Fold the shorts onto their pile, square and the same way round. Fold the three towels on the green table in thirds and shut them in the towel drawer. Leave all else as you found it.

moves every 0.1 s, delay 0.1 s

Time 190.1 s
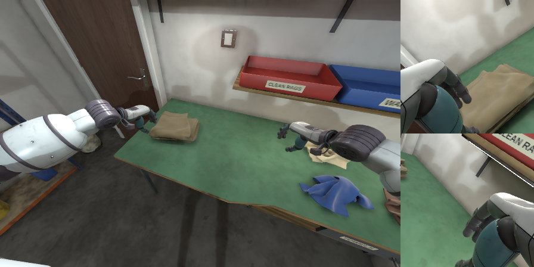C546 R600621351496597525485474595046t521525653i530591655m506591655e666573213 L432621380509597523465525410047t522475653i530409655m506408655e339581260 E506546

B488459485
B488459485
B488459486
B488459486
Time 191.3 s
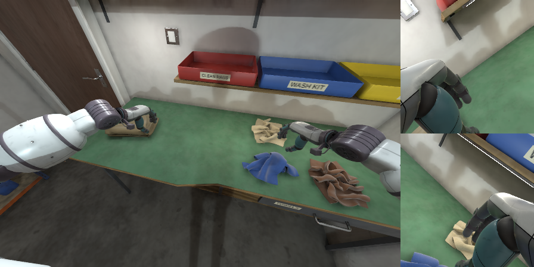C546 R600621351496597525485474595046t521525653i530591655m506591655e666573213 L432621380509597523465525410047t522475653i530409655m506408655e339582260 E506546

B491468489
B491470490
B492472490
B493474491
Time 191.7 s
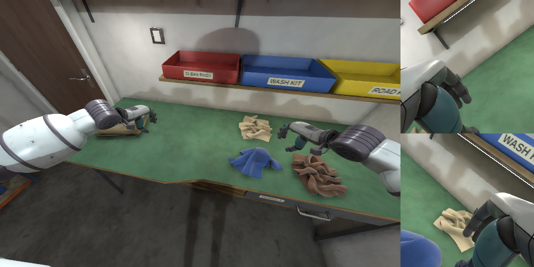C546 R600621351496597525485474595046t521525653i530591655m506591655e666573213 L432621380509597523465525410047t522475653i530409655m506408655e339581260 E506546

B493476491
B494478492
B494479493
B495481494
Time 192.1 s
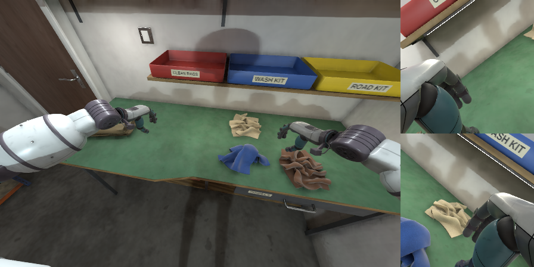C546 R600621351496597526485474595046t521525653i530591655m506591655e666573213 L432621380509597523465525410047t522475653i530409655m506408655e339582260 E506546

B495484495
B496487495
B497489496
B498491497
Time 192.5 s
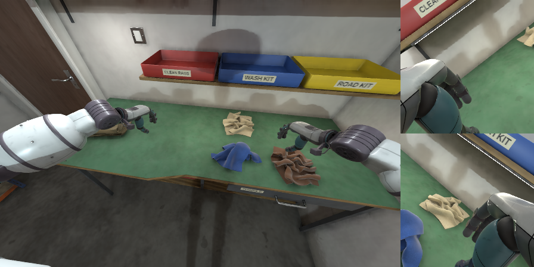C545 R600621351496597526485474595046t521525653i530591655m506591655e665573213 L432621380509597524465525410047t522475653i530409655m506408655e338582260 E506546

B498494498
B499496499
hold
hold
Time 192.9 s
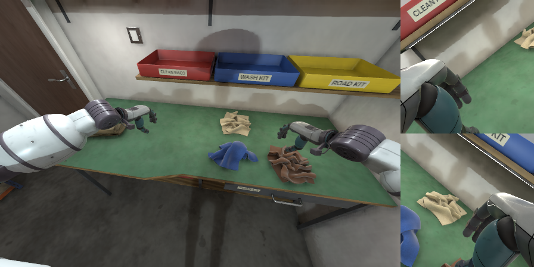C546 R600621351496597525485474595046t521525653i530591655m506591655e665573213 L432621380509597523465525410047t522475653i530409655m506408655e338582260 E506546

B500499499
B499498499
B499497499
B499496499
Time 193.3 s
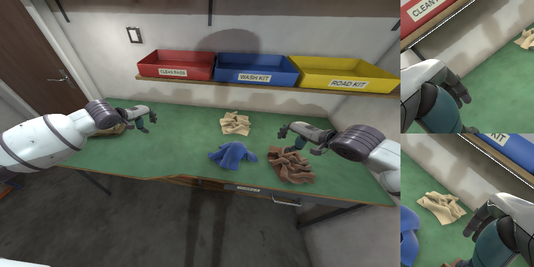C546 R600621351496597525485474595046t521525653i530591655m506591655e666573213 L432621380509597523465525410047t522475653i530409655m506408655e339581259 E506546

B499495498
B498494498
B498493498
B498492497
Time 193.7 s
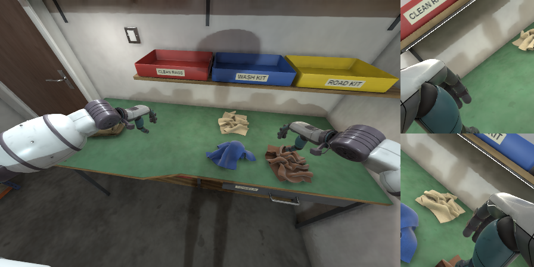C546 R600621351496597525485474595046t521525653i530591655m506591655e666573213 L432621380509597523465525410047t522475653i530409655m506408655e339581260 E506546

B498492497
B497492497
B497491497
B497490497
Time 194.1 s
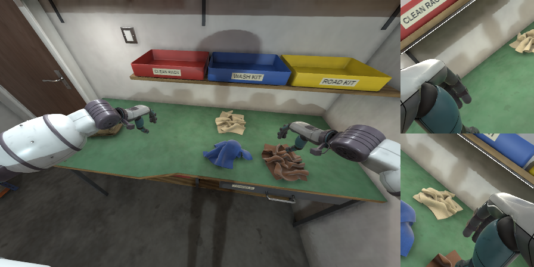C546 R600621351496597525485474595046t521525653i530591655m506591655e665573213 L432621380509597523465525410047t522475653i530409655m506408655e338581260 E506546

B498490497
B498490496
B497490496
B497489496
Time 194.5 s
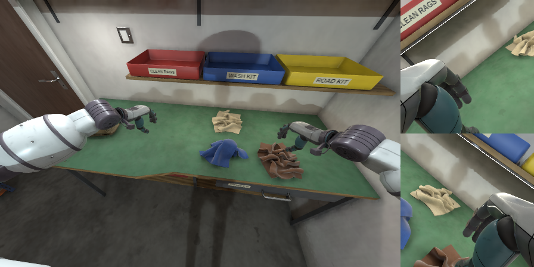C545 R600621351496597526485474595046t521525653i530591655m506591655e666573213 L432621380509597524465525410047t522475653i530409655m506408655e339581260 E506546

B497489497
B497489496
B497490496
B497490496
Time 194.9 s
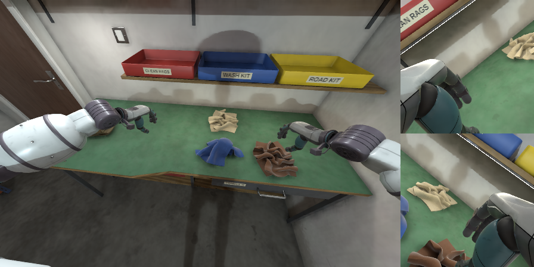C545 R600621351496597526485474595046t521525653i530591655m506591655e666573213 L432621380509597524465525410047t522475653i530409655m506408655e339582260 E506546

B497490497
B497490497
B497491497
B498491497
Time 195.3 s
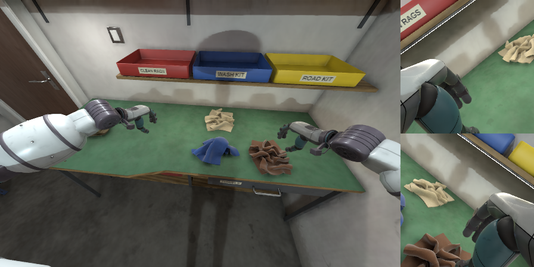C546 R600621351496597525485474595046t521525653i530591655m506591655e666573213 L432621380509597523465525410047t522475653i530409655m506408655e339581260 E506546

B498492497
B498492497
B498493498
B498494498
